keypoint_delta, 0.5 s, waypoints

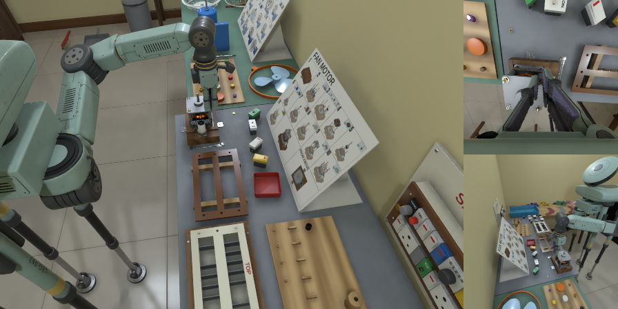R -93 640 784, 0 100 0, 21 0 -98, 7. Base. Camera 770, -3 75 66, 100 4 0

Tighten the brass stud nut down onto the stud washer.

R499501496514500494487500509 B500500500
